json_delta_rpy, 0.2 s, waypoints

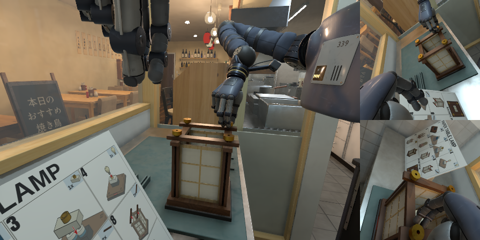R 356 -45 238, 0 -1 -100, 58 81 -1, 30, tips 15 24 124, 23 69 125, 6 69 125, -10 40 66, -21 40 59. L 521 368 384, 0 0 -100, 0 100 0, 20, tips 15 -29 124, 24 -65 125, 6 -64 125, -10 -40 66, -21 -39 60. Base. Camera 482 520 380, 4 -97 -24, -100 -5 2

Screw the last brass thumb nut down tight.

{"right": {"position": {"x": 0.9, "y": 2.1, "z": 1.9}, "rotation": {"roll": 0.4, "pitch": -0.2, "yaw": 9.0}, "thumb": {"thumb_x": 0.1, "thumb_y": 0.1, "thumb_z": 0.0}, "index": {"index_x": 0.0, "index_y": 0.1, "index_z": 0.0}, "middle": {"middle_x": 0.0, "middle_y": 0.1, "middle_z": 0.0}, "ring": {"ring_x": -0.1, "ring_y": -0.3, "ring_z": -0.1}, "little": {"little_x": 0.3, "little_y": 0.0, "little_z": 0.1}}, "left": {"position": {"x": 0.3, "y": 1.4, "z": -0.6}, "thumb": {"thumb_x": 0.0, "thumb_y": 0.1, "thumb_z": 0.5}, "index": {"index_x": -0.3, "index_y": 0.1, "index_z": 0.5}, "middle": {"middle_x": 0.0, "middle_y": 0.1, "middle_z": 0.0}, "ring": {"ring_x": 0.0, "ring_y": 0.1, "ring_z": -0.7}, "little": {"little_x": 0.5, "little_y": -0.2, "little_z": -0.5}}, "base": {"forward": -0.1, "left": 0.0, "turn_left": 0.0}}
